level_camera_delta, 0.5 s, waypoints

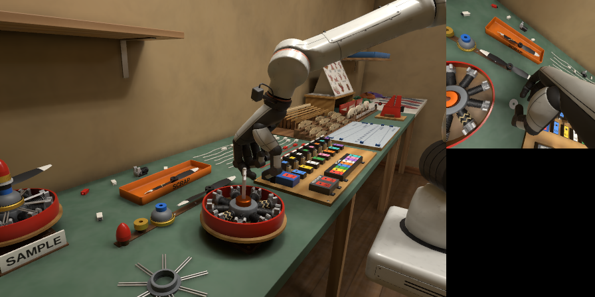R 100 291 671, 22 95 -22, -66 31 69, 10, tips 24 44 154, 25 89 156, 9 62 105, -14 57 94, -30 56 84. Base. Camera 334, 0 29 96, 100 -1 0

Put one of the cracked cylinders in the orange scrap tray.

R510446376534544515501t500499500i500500500m500500499r500500500l500500500 B500500500
